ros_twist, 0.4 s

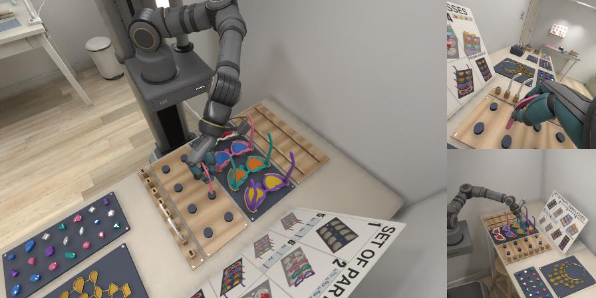R 576 -68 970, 43 0 -90, -1 -100 0, 0, tips 12 31 104, 14 44 106, 5 37 56. Base. Camera 799 -150 1434, -50 29 -82, 52 85 -2

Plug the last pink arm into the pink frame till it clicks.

twist: {linear: {x: -0.156, y: 0.119, z: -0.029}, angular: {x: 0.00, y: 0.01, z: -0.02}}
gripper: {position: 0.000}
thumb: {thumb_x: 0.000, thumb_y: 0.000, thumb_z: 0.000}
index: {index_x: 0.000, index_y: 0.000, index_z: 0.000}
middle: {middle_x: 0.000, middle_y: 0.000, middle_z: 0.000}
cmd_vel: {linear: {x: 0.000, y: 0.000}, angular: {z: 0.000}}
